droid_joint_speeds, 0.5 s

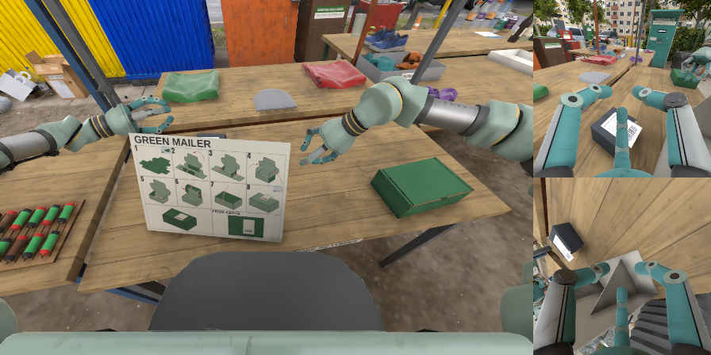R joints 92 48 -92 108 -102 67 16, 522 -122 974, 19 50 -84, -87 -31 -38, 42, tips 0 -29 146, 25 15 147, -25 14 147. L joints 92 59 -117 70 -137 -61 22, 640 312 1051, 53 -84 -4, -69 -46 55, 34, tips 0 25 146, 22 -12 147, -21 -12 147. Torso joints 347. Base. Head 0 50. Camera 104 2 1377, 64 0 -77, 0 -100 0

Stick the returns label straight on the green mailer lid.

[0.00, 0.00, 0.00, 0.00, 0.00, 0.00, 0.00, 0.71, 0.000, 0.000, 0.000, 0.000, 0.000, 0.000, 0.000, 0.000, 0.000, -0.50, -0.06, 0.13, -0.04, 0.20, -0.08, -0.43, 0.76, 0.000, 0.000, 0.000, 0.000, 0.000, 0.000, 0.000, 0.000, 0.000, 0.000, 0.000, 0.000, 0.000, 0.00, 0.00]
